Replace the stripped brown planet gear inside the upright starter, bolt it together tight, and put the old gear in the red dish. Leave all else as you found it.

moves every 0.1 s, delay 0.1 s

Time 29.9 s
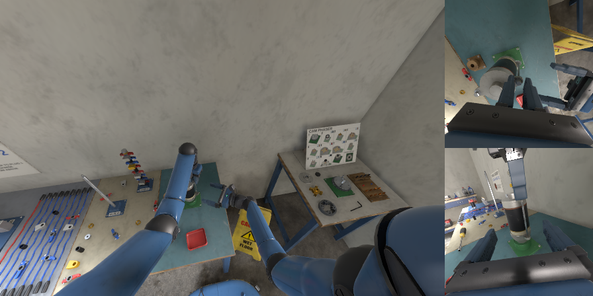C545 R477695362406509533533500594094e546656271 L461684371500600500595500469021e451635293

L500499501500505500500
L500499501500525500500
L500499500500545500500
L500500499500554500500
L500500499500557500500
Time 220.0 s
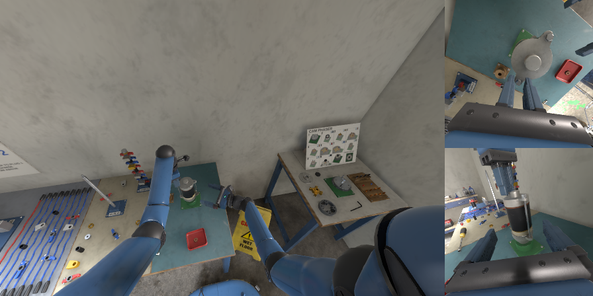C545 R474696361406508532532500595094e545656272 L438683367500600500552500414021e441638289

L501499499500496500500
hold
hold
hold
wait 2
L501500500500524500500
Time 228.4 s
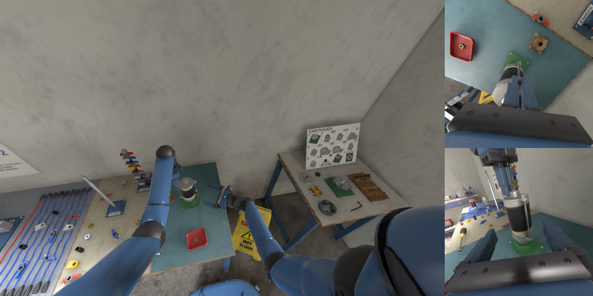C545 R474696361406508532532500595094e545656271 L438684367500600500462500593009e441638288

L500499499500558500500
L500499499500557500500
L500499499500557500500
L500499499500557500500
L500499499500557500500
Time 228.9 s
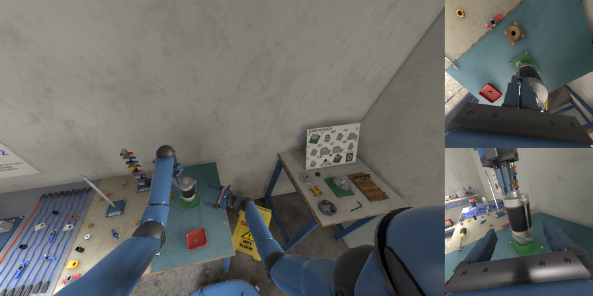C545 R474696361406508532532500595094e545656272 L438684367500600500565500576009e441638288

L500499499500553500512
L500499499500533500500
L500499499500512500500
hold
hold
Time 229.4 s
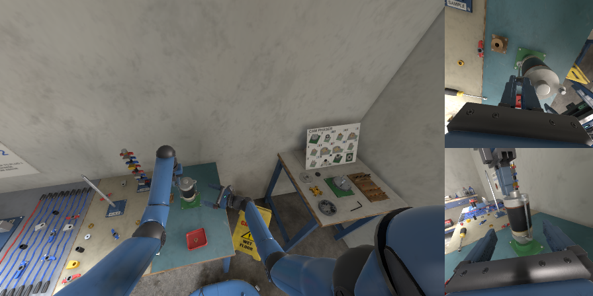C545 R474696361406508532532500595094e545656272 L438684367500600500597500524021e441639288

hold
L500500500500496500500
L500500500500476500500
L500500500500454500500
L500500500500445500500
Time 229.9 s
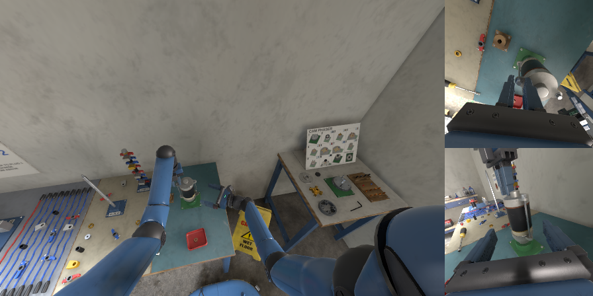C545 R474696361406508532532500595094e545656272 L438684367500600500588500547021e441639288

L500499500500444500500
L500499499500443500500
L500500499500443500500
L500500500500443500500
L500500500500443500500
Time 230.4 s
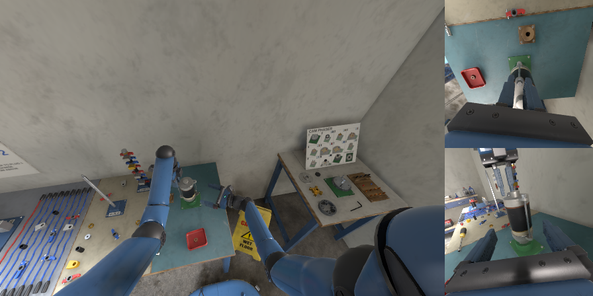C545 R474696361406508532532500595094e545656272 L438684367500600500511500599021e441639288

L500500500500443500500
L500500500500443500500
L500499500500443500500
L500499500500444500500
L500500500500444500500
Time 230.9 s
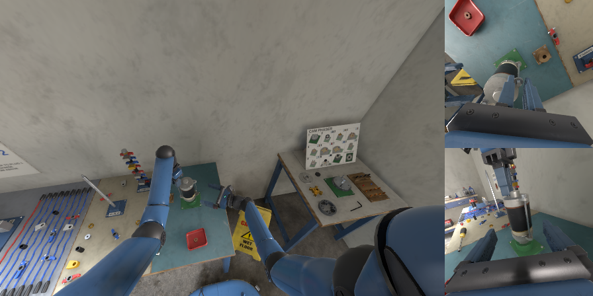C545 R474696361406508532532500595094e545656272 L438684367500600500411500546021e441639288

L500500500500443500500
L500499499500443500500
L500499499500443500500
L501500500500443500500
L501500500500443500500
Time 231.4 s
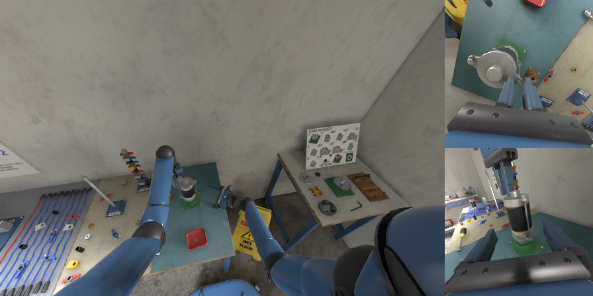C545 R474696361406508532532500595094e545656272 L438683367500600500412500453021e441639288

L500500500500443500500
L500500500500443500500
L500499500500443500500
L500499500500443500500
L500500500500444500500
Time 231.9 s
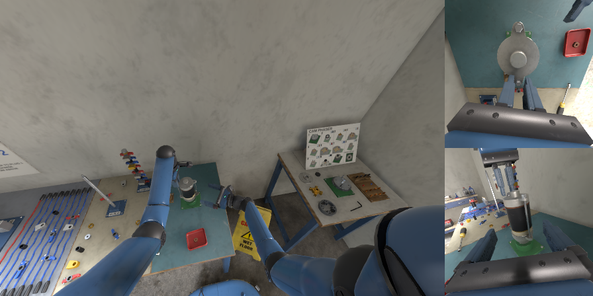C545 R474696361406508532532500595094e545656272 L438683367500600500512500401021e441639288

L500500499500447500479
L500499499500465500500
L500500500500486500500
L500500500
hold
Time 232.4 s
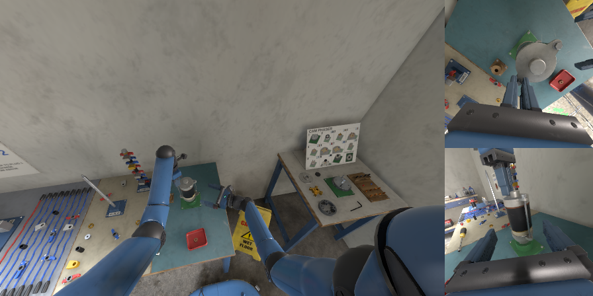C545 R474696361406508532532500595094e545656272 L438684367500600500569500428010e441639289

hold
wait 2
L500500499500524500500
L500500499500548500500
L500500499500556500500
L500500499500557500500
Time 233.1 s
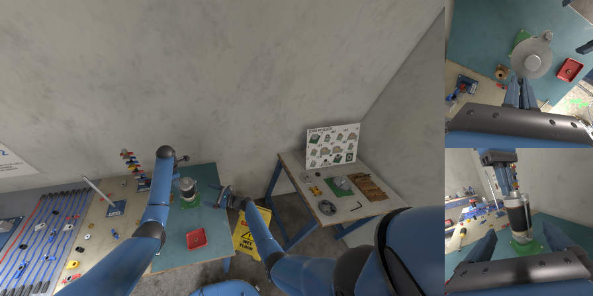C545 R474696361406508532532500595094e545656272 L438684367500600500539500408009e441639288

L501500499500557500500
L501500499500557500500
L501500499500557500500
L500500499500557500500
L500500499500557500500
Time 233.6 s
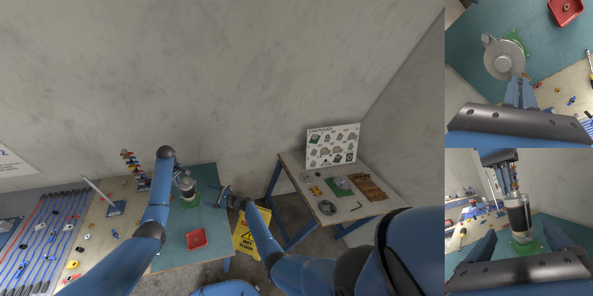C545 R474696361406508532532500595094e545656272 L438684367500600500437500422009e441639288

L500500499500557500500
L500500498500557500500
L500500498500557500500
L500500498499557500500
L500500498499557500500
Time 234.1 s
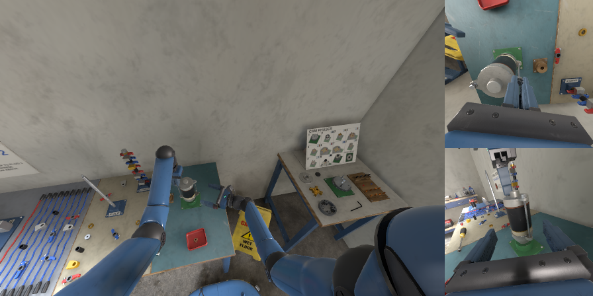C545 R474696361406508532532500595094e545656271 L438684367500600501402500520009e441639288

L500500499500557500500
L500500499500556500500
L500500499500557500500
L500500499500557500500
L500500499500557500500
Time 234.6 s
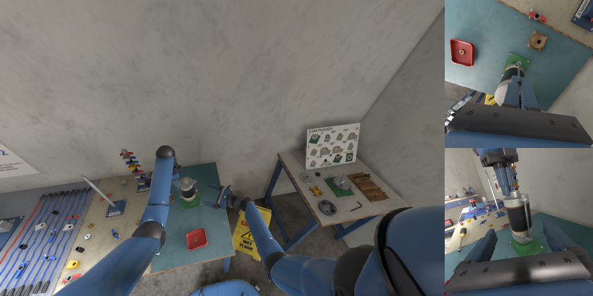C545 R474696361406508532532500595094e545656272 L438684367500600500472500596009e441638289

L500500499500553500500
L500500499500533500500
L500500499500512500500
hold
hold
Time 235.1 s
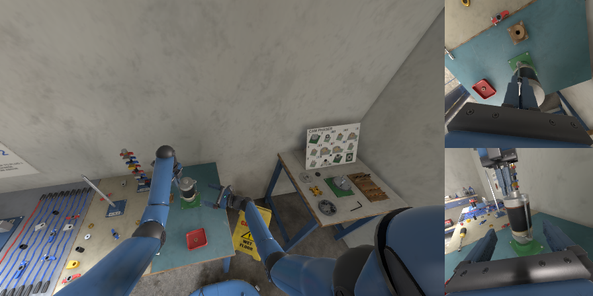C545 R474696361406508532532500595094e545656272 L438684367500600500543500590009e441638288

R498490498 L500500499500500500512
R496480497 L500499499
R495476496 L500495499
R495475496 L497489500500500500540
R495476496 L485482506500496500540
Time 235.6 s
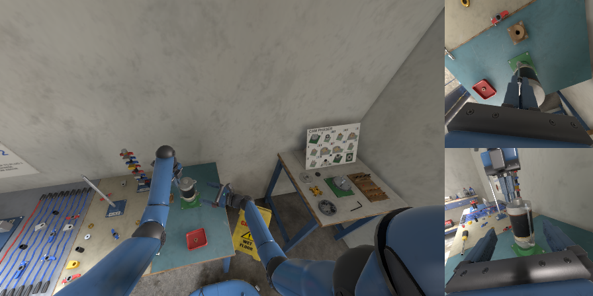C545 R473689360406509532532500595094e546657267 L438684367500600500543500590009e441639288

R496479496 L471481511499490499531
R497488498 L458487507497478498500
L451495499495466497500
R499500501 L450503489494457497500
L452509481494452497500
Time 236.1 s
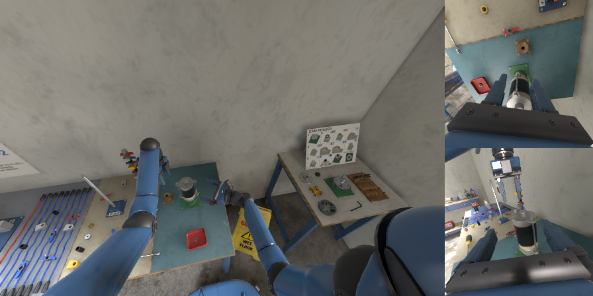C545 R471681359406509532532500595094e546657265 L421677370504600496512503599051e432632295

L456513474493450498500
L461515471492450498500
L464518469491450498500
L466520467490449497500
L468521466490450497500
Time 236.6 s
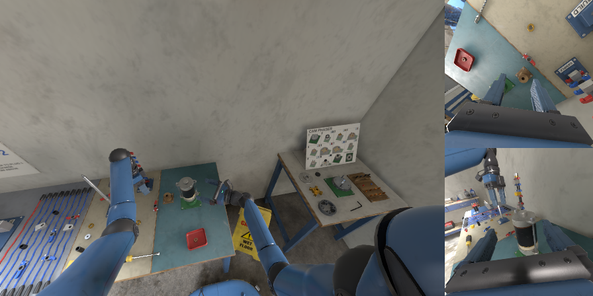C545 R471681359406508532532500595094e546657265 L399683358514599491434516573052e419635288

L469522465489450497500
L471523464488450497500
L473524462487451497500
L476524461487452497500
L478524460486452496500
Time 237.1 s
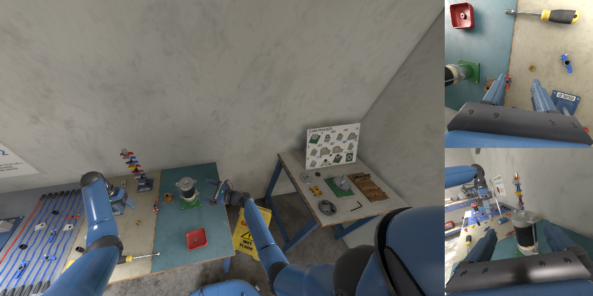C545 R471681359406508532532500595094e546657265 L380697336531595492408528474052e410639277

L481525459486453495500
L483526458485455495500
L487526456485457495500
L492525455486459494500
L500524455487463494500
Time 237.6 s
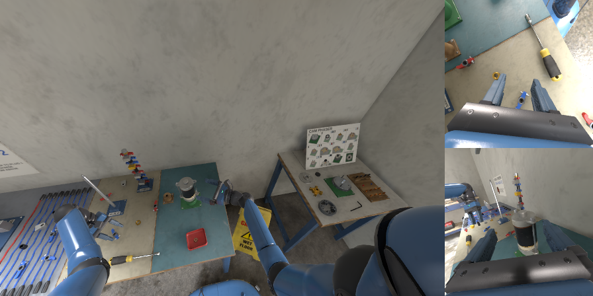C545 R471681359406508532532500595094e546657265 L370711313544590500466516407052e406644263

L507522456489469495500
L514516463493480497500
L517511473496490498500
L511507486
L504505496499500500500
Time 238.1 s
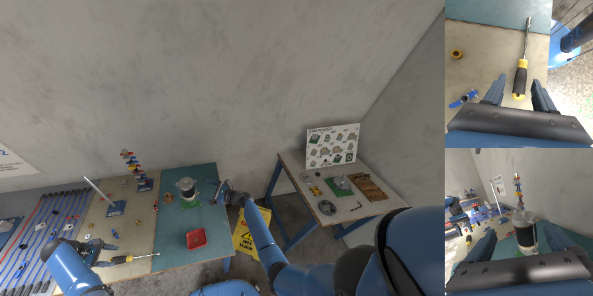C545 R471681359406508532532500595094e546657265 L375722292549586508515501401052e413651249

hold
hold
hold
hold
L499504501
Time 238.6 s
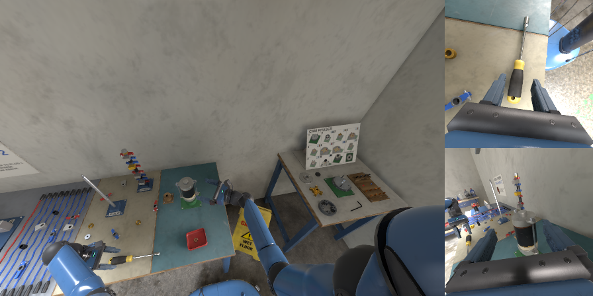C545 R471681359406508532532500595094e546657265 L376723291550587508515500401052e414652248

L498510501
L498514501
L499516501
L499516500
L500515500
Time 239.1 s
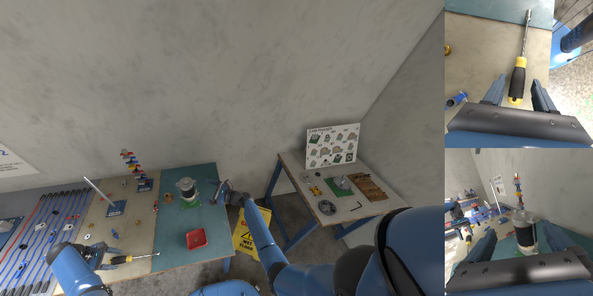C545 R471681359406508532532500595094e546657265 L375729291550586507515500401052e411650250

L500509500
hold
hold
L501499500500499500460
L501500500500499500460
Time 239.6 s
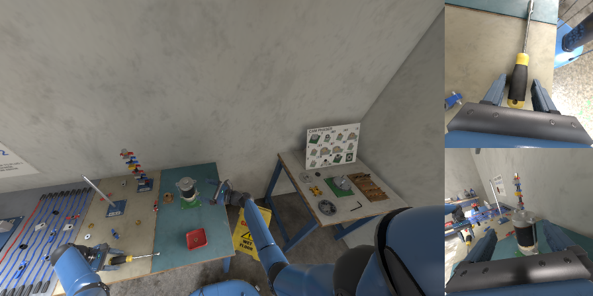C545 R471681359406508532532500595094e546657265 L375733291550587508515500401052e409649251

L500500499500500500460
hold
L500499500500500500460
L500500500500500500467
hold
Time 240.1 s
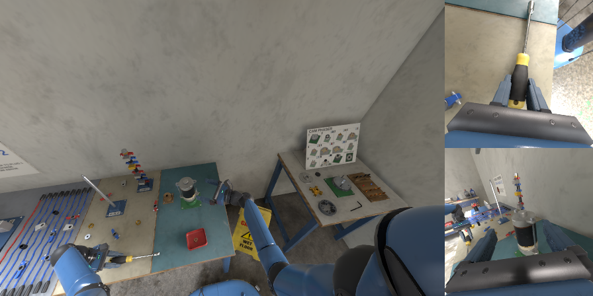C545 R471681359406508532532500595094e546657265 L375733291550587508516500401033e410650251

hold
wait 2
L500493500
L500487500
L500483500
L502480500500501500500
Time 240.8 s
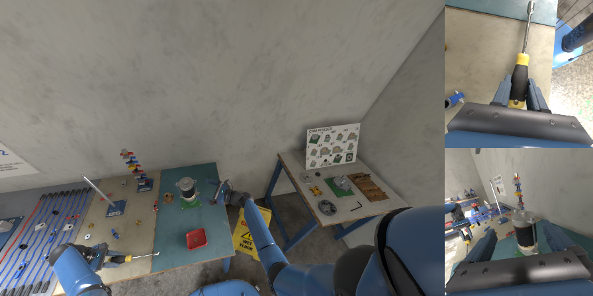C545 R471681359406508532532500595094e546657265 L375730291549587508516500401032e411650250

L511477502502504503500
L521474506504508507500
L529470512506513510500
L532466518507516512500
L533465522508517513500
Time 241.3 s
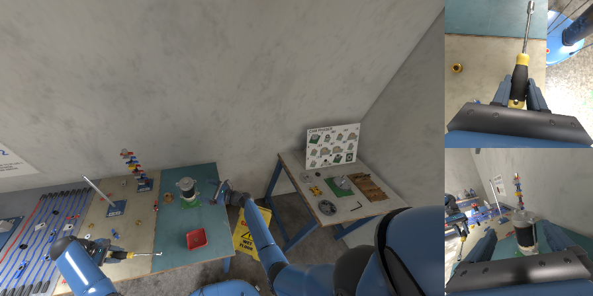C545 R471681359406508532532500595094e547657265 L383717294540591507504506400032e425655245

L533466525509518513500
L532466526509518513500
L531466527510518513500
L531466528511518512500
L532466529510518512500
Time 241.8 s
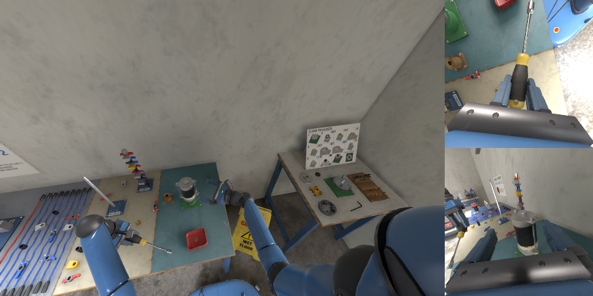C545 R471681359406508532532500595094e546657265 L401698308518598513467518407032e438658239

L532466530511518512500
L532466530511518512500
L531466530512518511500
L531466531512518511500
L532466532513517511500
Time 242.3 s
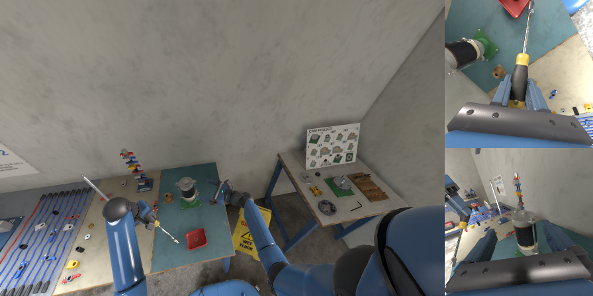C545 R471681359406508532532500595094e546657265 L418679324501595530433523430032e441658239

L532465532513517511500
L532465532513517511500
L533466533514517510500
L533466534514517509500
L532465534514517509500
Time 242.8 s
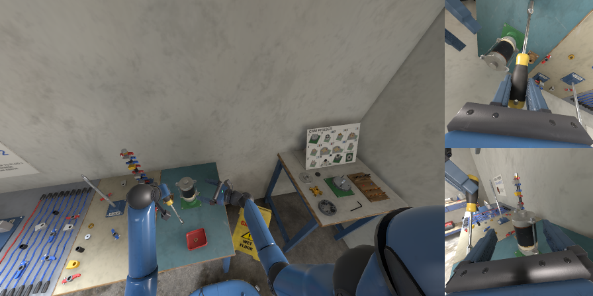C545 R471681359406508532532500595094e546657265 L434662340495586551411520458032e443657246

L532465534515517509500
L533466535516516509500
L532467536516516509500
L530468535515515508500
L522476532513512505500
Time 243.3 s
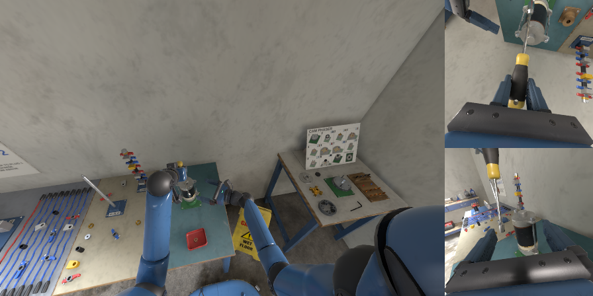C545 R471681359406508532532500595094e546657265 L454641362502565576400507496032e446655257

L514486526510509503500
L505497515506505502500
L500503504
L499503499
hold
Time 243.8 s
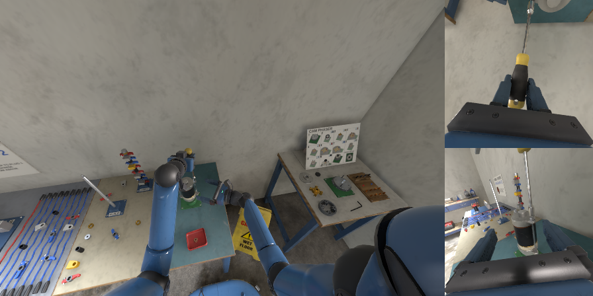C545 R471681359406508532532500595094e546657264 L461635373509553584401500511032e448653261

hold
hold
L500502500
L499503501
L499503500
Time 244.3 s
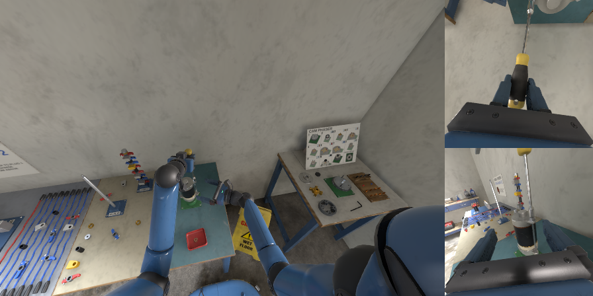C545 R471681359406508532532500595094e546657264 L461636373509553584401500511032e447653261

L500502499
L500502499500502500500
L500502500500504500500
L501502500500506500500
L501500500500506500500
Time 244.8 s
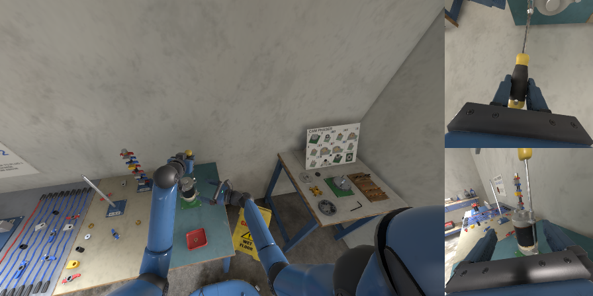C545 R471681359406508532532500595094e546657265 L461638373513554584401500515032e447654260

hold
hold
hold
L501501500500502500500
L501503500500504500500
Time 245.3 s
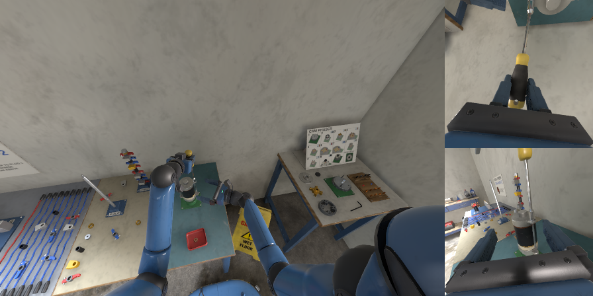C545 R471681359406508532532500595094e546657265 L461638373516554583402500519032e446654260

L501503500500512500500
L501503500500521499500
L501503500499525499500
L501503500499526500500
L502503500499526500500
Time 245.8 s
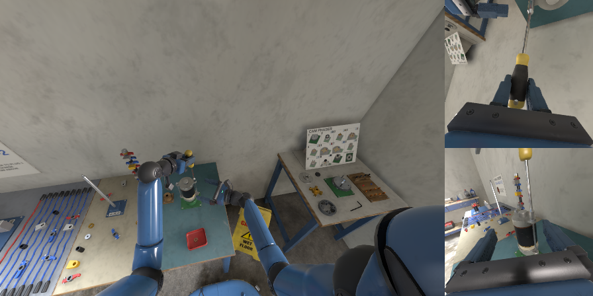C545 R471681359406508532532500595094e546657265 L462638373541553574412500548032e442653264

L502503499500526500500
L502503499500527501500
L501503499500527501500
L501503499499527500500
L501503499499527501500
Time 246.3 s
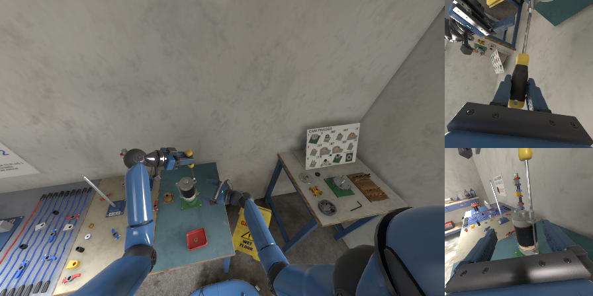C545 R471681359406508532532500595094e546657265 L462638373571553547445500583032e435647276

L501503499500527501500
L500503498500525501500
L500503499500516501500
L500503499500507501500
hold
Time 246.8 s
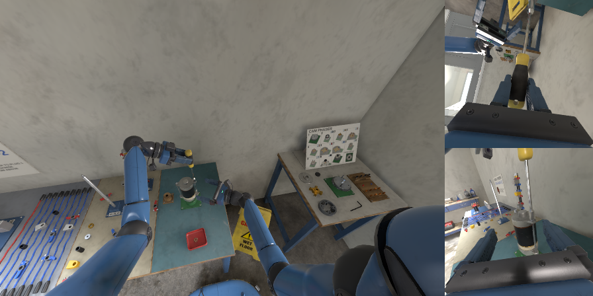C545 R471681359406508532532500595094e546657265 L462638372583553519478501597033e430637289

hold
L500503499500498500500
L500502500500494500500
L500500500499494500500
L500496500
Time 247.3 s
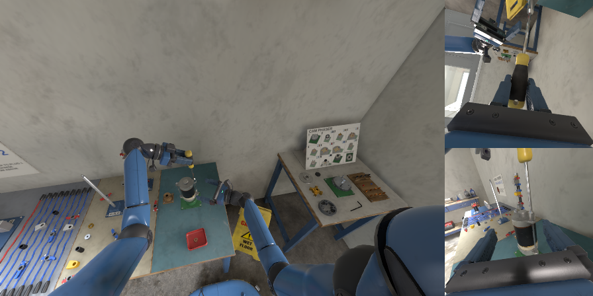C545 R471681359406508532532500595094e546657264 L462638372582553523473500596033e431638287

L500496499500500501500
L500495499
L500495499
L500495500
L500496500
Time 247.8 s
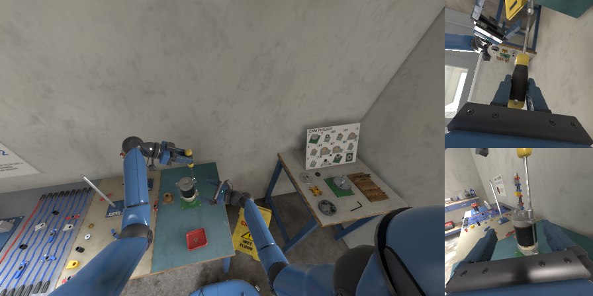C545 R471681359406508532532500595094e546657265 L462636372581554524472500596032e431638287

hold
hold
hold
L500498500
L500495500500498500500
L497488501500489500500
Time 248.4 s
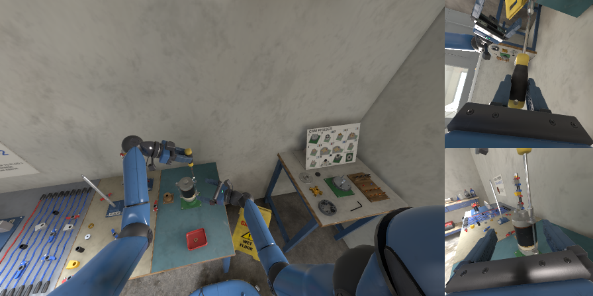C545 R471681359406508532532500595094e546657265 L462635372581554524471500596032e431638288

L493483502500478499500
L489485502500466500500
L486490502500457500500
L483494502501453500500
L481498501501452500500
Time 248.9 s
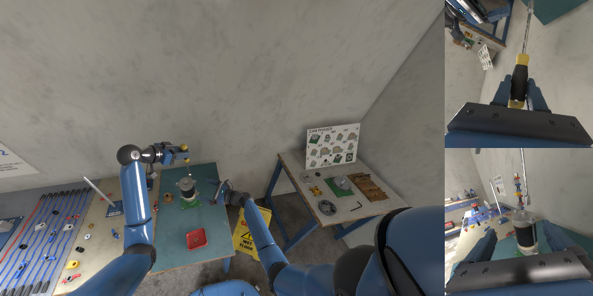C545 R471681359406508532532500595094e546657265 L457629374554554564423500564032e435646277

L481501500500453499500
L481502499500455499500
L481503497500456500500
L481505495500456501500
L481506494499455500500
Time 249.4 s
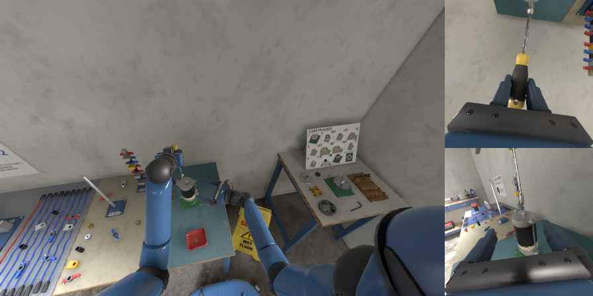C545 R471681359406508532532500595094e546657265 L446630373486553583402501482032e446652265

L482507492499453500500
L484509491499456500500
L488510491500463500500
L493509494500476500500
L497507497499490500500
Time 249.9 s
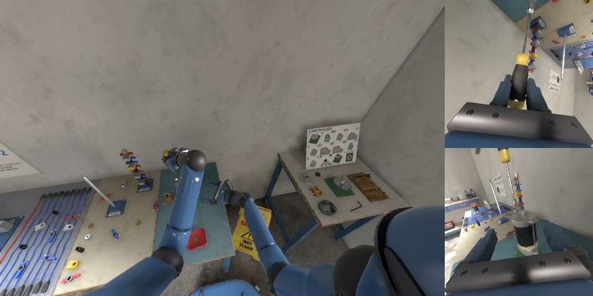C545 R471681359406508532532500595094e546657264 L437634368432553550442501419032e456647274

L499505498
hold
hold
hold
hold
